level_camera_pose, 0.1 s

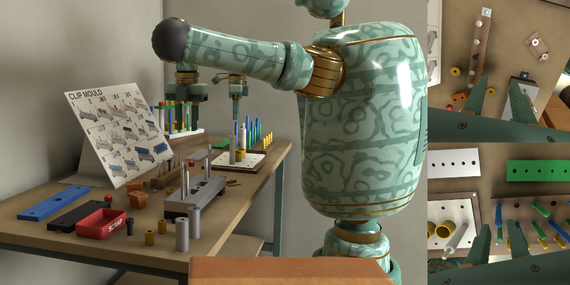R 87 238 1649, 0 100 0, 14 0 99, 26. L -75 207 1228, 0 100 0, 95 1 -31, 34. Base. Camera 1198, 0 20 98, 100 -1 0
R522560662500600500514500599026 L481552557500600500595501469034 B500500500

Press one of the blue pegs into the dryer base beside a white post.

R522559662
